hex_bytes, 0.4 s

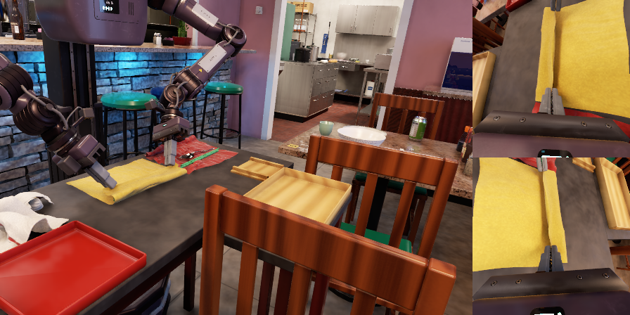R -270 342 734, 59 77 22, 77 -45 -46, 2. L -163 348 920, 9 77 -64, -76 46 45, 2. Base. Camera 379, 3 33 94, 100 -8 0

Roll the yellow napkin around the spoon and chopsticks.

800800800804805804E408038067FB800800800E28800800800
